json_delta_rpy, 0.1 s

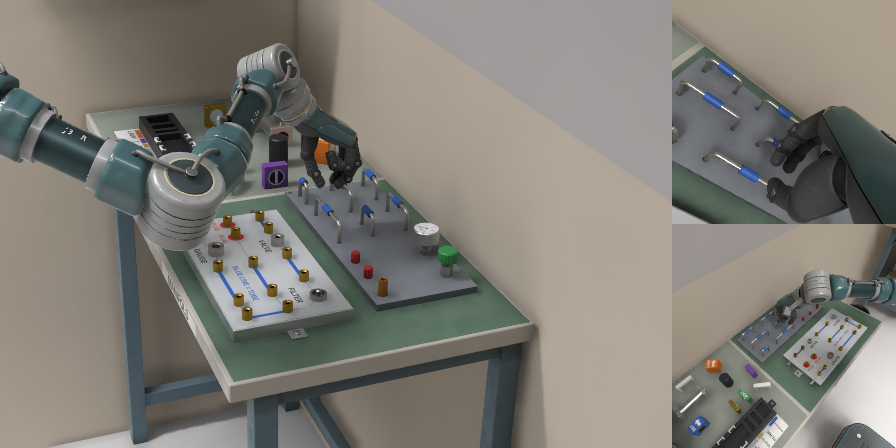R 634 -84 95, -1 0 -100, 100 -2 -1, 11, tips 16 35 122, 23 61 124, 6 62 124, -10 40 65, -21 39 59. Base. Camera 8 -1581 840, 35 82 -45, 92 -38 2

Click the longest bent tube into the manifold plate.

{"arm": {"position": {"x": 0.8, "y": 2.3, "z": -5.8}, "grip": 0.23}}
